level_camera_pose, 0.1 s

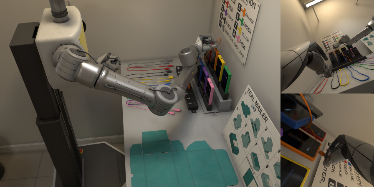R 380 751 1278, 98 0 20, -20 -4 98, 0, tips 19 45 122, 20 59 123, 7 49 68, -11 47 60. L -164 932 1347, 88 45 -18, -47 88 -9, 8, tips 17 -33 122, 18 -69 123, 7 -47 80, -11 -44 71. Base. Camera 1025, -3 65 76, 100 4 0
R595688570598500520480496598000t500500500i500500500m500500500r500500500 L459733587588545482453588491008t500500500i500500500m500500500r500500500 B500500500

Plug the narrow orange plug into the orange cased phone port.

R595690569t504533479i507469475 Lt501500500i499500500m500500501r500500499
